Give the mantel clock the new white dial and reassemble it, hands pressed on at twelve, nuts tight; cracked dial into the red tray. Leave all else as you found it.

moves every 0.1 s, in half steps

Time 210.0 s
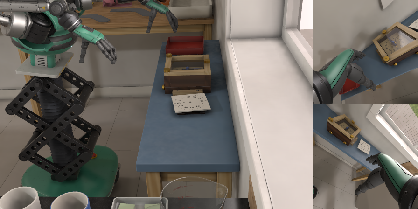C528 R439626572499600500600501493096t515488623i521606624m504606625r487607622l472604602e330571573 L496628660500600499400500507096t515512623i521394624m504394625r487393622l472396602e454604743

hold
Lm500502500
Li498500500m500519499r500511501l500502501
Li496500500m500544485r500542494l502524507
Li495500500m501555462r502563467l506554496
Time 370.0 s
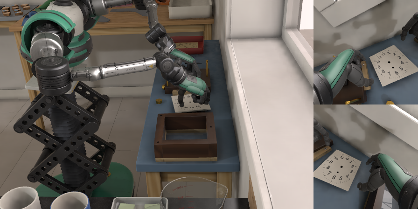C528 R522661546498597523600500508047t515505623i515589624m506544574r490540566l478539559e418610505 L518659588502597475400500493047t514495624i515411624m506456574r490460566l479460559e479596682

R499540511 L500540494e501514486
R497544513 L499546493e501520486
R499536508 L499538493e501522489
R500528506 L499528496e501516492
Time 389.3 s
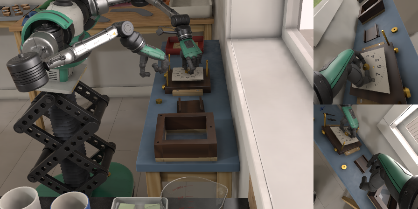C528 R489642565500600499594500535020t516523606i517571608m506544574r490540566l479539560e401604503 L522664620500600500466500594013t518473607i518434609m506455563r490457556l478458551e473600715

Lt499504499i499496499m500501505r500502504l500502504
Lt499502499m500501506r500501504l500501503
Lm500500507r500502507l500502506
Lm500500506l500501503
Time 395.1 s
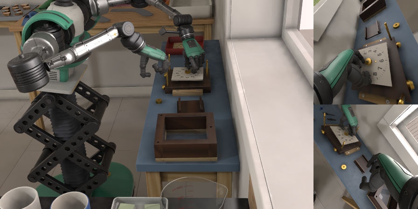C528 R490642565500600499594500535020t516523606i517571608m506544574r490540566l479539560e401604503 L524665625501600500466501594016t516475606i517431608m506456574r490459566l479461560e472603717

L466498487t501500500
L456500485i500501500
L454500489
L485502463i501506498
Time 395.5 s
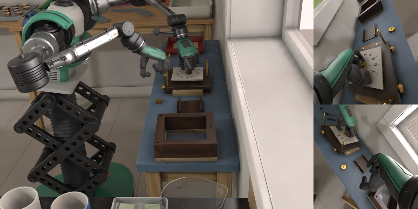C528 R490642565500600499594500535020t516523606i517571608m506544574r490540566l479539560e401604502 L519664622501600499465501594018t517475606i516427609m507456573r490459566l479461560e472601719

L504504439i501508497
L518506472
L532500513i500500501e502502496
L544500515i500499501
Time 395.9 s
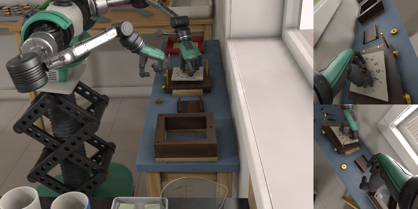C528 R489642565500600499594500535020t516523606i517571608m506544574r490540566l479539560e401604503 L522664618500600500466500594018t521477607i517432608m506456574r490459566l479461560e474602713

L547500503t496498500
L521500509t495496499i500499500
L489500517t497497498
L476498512
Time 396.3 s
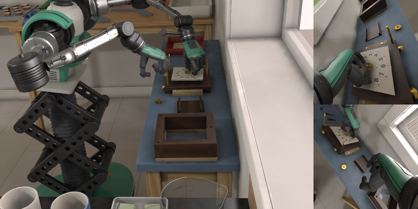C528 R489642565500600499594500535020t516523606i517571608m506544574r490540566l479539560e401604503 L525665621501600500466501594015t516474606i517431608m506456574r490459566l479461560e474603714

L474498501t501500500
L485500497
hold
hold
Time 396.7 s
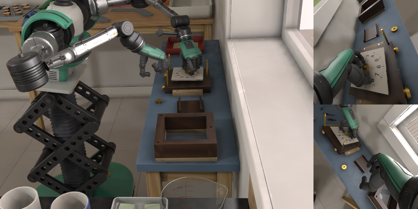C528 R489642565500600499594500535020t516523606i517571608m506544574r490540566l479539560e401604502 L522665620500600500466500594016t517475607i517431608m506456574r490459566l479461560e473602715

hold
L486498496
L478498490
L485498473e506488485
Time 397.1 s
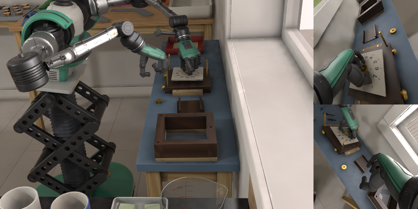C528 R489642565500600499594500535020t516523606i517571608m506544574r490540566l479539560e401604503 L520664619500600499466501594016t517475607i517431608m506456574r490459566l479461560e473602715

L496502464
L512500490
L525498524
L541498521
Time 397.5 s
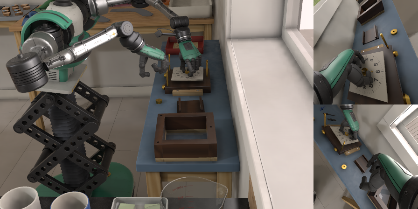C528 R489642565500600499594500535020t516523606i517571608m506544574r490540566l479539560e401604502 L522664618500600500466500594017t521476607i517431608m506456574r490459566l479461560e474602713

L549498509t496499499
L526500528t495497498
L491502555t497497498e479496549
L471500534
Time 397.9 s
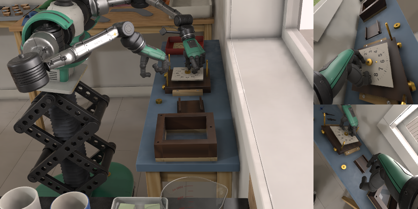C528 R490642565500600499594500535020t516523606i517571608m506544574r490540566l479539560e401604503 L525665625501600500466500594016t516475606i517431608m506456574r490459566l479461560e473603717

L467498491t501500500
L459500482
L451502491
L478500471i501506498
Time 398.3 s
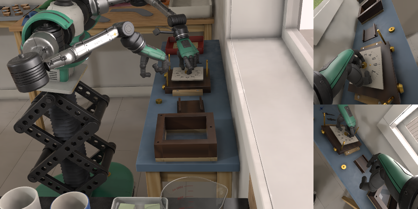C528 R490642565500600499594500535020t516523606i517571608m506544574r490540566l479539560e401604502 L519664622501600499466501594018t517475606i516426609m507456573r490459566l479461560e471601719

L502504441
L517508465
L530502508i500500501e502502496
L543500517
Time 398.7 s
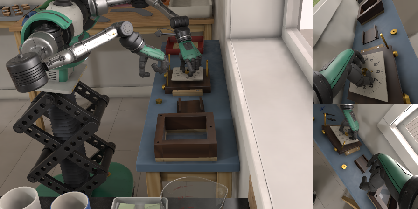C528 R489642565500600499594500535020t516523606i517571608m506544574r490540566l479539560e401604503 L522664618500600500466500594018t522477607i517432608m506456574r490459566l479461560e474602713

L550500507t496499500i500499500
L524500529t494496499
L491500555t495496498
L473498533t499498499
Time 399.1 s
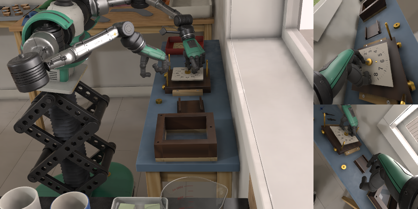C528 R490642565500600499594500535020t516523606i517571608m506544574r490540566l479539560e401604503 L525665625501600500466500594015t515474606i517431607m506456574r490459566l479461560e473603717

L465498490t501500500e497486505
R498498501 L459498482
L451500491
L478500471i501506499
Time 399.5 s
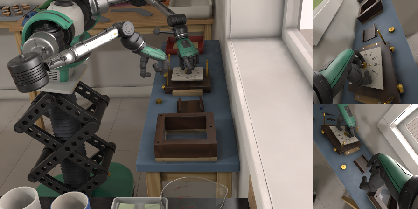C528 R490642565500600499594500535020t516523606i517571608m506544574r490540566l479539560e401604502 L519663622501600499466501594018t517475606i517427609m507456573r490459566l479461560e471601719

L502506441i501508498
L521508466i500503499
L532502507
L543500517i500499501
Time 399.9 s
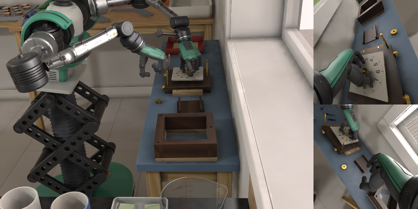C528 R489642565500600499594500535020t516523606i517571608m506544574r490540566l479539560e401604503 L522665618500600500466500594018t522478607i517432607m506456574r490459566l479461560e474603713

L549500509t495498499e507504481
L526498531
L492500553t495496498
L472500532t499499500
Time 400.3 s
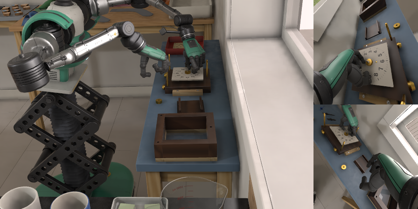C528 R490642565500600499594500535020t516523606i517571608m506544574r490540566l479539560e401604503 L525665625500600500466501594015t516474606i517432608m506456574r490459566l479461560e473603717

L467498491t501500500i500499500
L459498482
L451502491i501503498
L477502470e507490484
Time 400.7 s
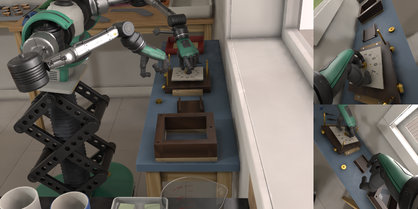C528 R490642565500600499594500535020t516523606i517571608m506544574r490540566l479539560e401604502 L519664622501600499466501594018t517475606i517426609m507456573r490459566l479461560e471602719

L502506441i501508497
L520508465i500503499
L532502507
L543498517i500499501
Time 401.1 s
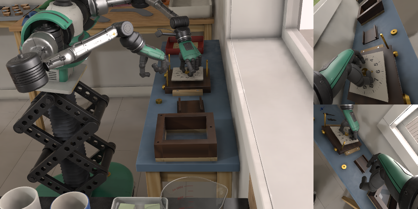C528 R489642565500600499594500535020t516523606i517571608m506544574r490540566l479539560e401604503 L522664617500600500466500594018t522477607i517432607m506456574r490459566l479461560e474602713

L549500509t495499500
L528500531t493496499
L494502555t494495498e477496553
L472500532t499498499
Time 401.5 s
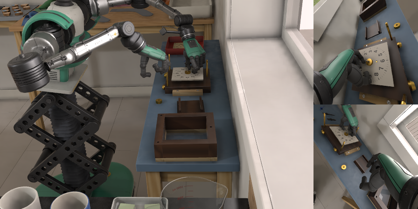C528 R490642565500600499594500535020t516523606i517571608m506544574r490540566l479539560e401604503 L525665625500600500466501594015t515474606i517432608m506456574r490459566l479461560e473603717

L465498490t501500500
L459498482
L444500489
L454502476i501504498
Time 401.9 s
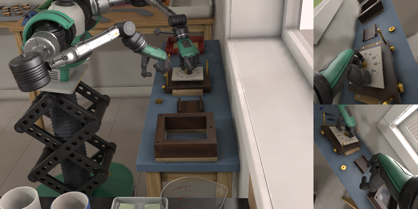C528 R490642565500600499594500535020t516523606i517571608m506544574r490540566l479539560e402604503 L519664623501600499465501594019t517475607i516424610m507456574r490459566l479461560e472602719

L497502474i501509498
L513506478i501508498
L527508495501496502500i500501500m499500503
L522506505501468502500e500476494
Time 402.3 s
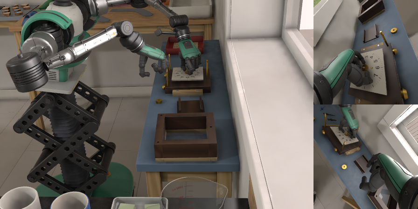C528 R489642565500600499594500535020t516523606i517571608m506544574r490540566l479539560e401604502 L521665620500600500463500593015t517475607i517433607m506457574r490459566l479461560e473602715

L508502504500440500500e496458501
L497498503502424499500i500498501e499478498
L494500502502416499500i500499500m500500499
L498498501500412497500
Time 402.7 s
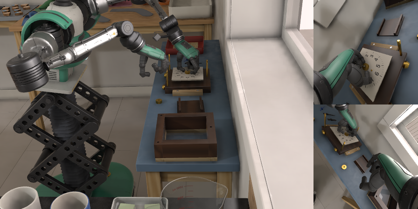C528 R489642565500600499594500535020t516523606i517571608m506544574r490540566l479539560e401604503 L521665621500600500419500559015t517475607i517431608m506457575r490459566l479461560e473598715

L502498499499408498500
L500498497499426498500
L499498498502462499500
hold
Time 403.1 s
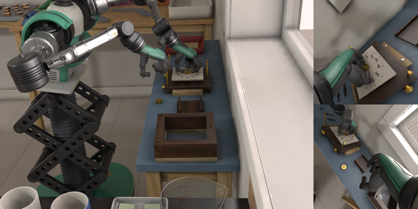C528 R489642565500600499594500535020t516523606i517571608m506544574r490540566l479539560e401604502 L522664621501600500402501521016t517475607i517431608m506457574r490459566l479461560e476598708

L498500501
hold
L499500498500480500500e504494483
L499500498500444500500
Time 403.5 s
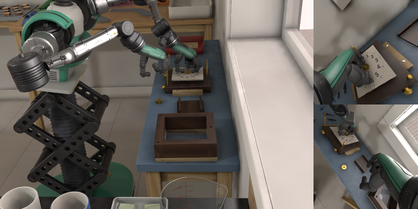C528 R489642565500600499594500535020t516523606i517571608m506544574r490540566l479539560e401604503 L521665621500600500401500511016t517475607i517431608m506457574r490459566l479461560e476597707

L497498500500438500500
L497500500500466500500
L500500500500490500500
hold
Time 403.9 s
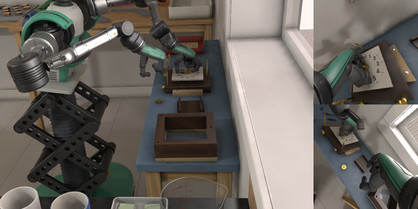C528 R489642565500600499594500535020t516523606i517571608m506544574r490540566l479539560e401604502 L521665621500600500401500488016t517475607i517431608m506457574r490459566l479461560e478598700

hold
L500500500t500495500i500505500
L500502500
Li500505500
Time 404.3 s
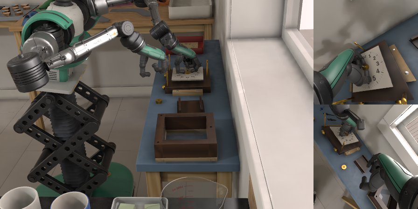C528 R489642565500600499594500535020t516523606i517571608m506544574r490540566l479539560e401604503 L521665621500600500401500488010t517471607i517435608m506457574r490459566l479461560e478598700

L498500501500502500500i501505500
Lt500503500i501505500
L500502500500510500500t501497497i501506497m500500499r500500499l500500499e498494507
L500502500500548500500t501489494i502511493m501500497r500500497l500500497e490490537
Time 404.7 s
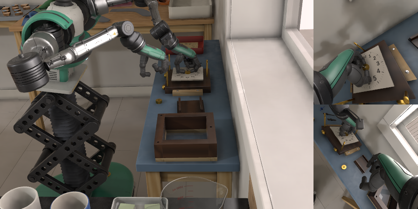C528 R489642565500600499594500535020t516523606i517571608m506544574r490540566l479539560e401604503 L522665621500600500400500495009t518471606i518437607m506457573r490459565l479461559e478597701

L500502500501588502500t502483492i503516490l501500497
L500500500500602500500m500500497r500500497
L502500499498600501500t500482492i503518491m500500497r500500497l501499498e481498552
L500500497498592501500m500500497l500500498
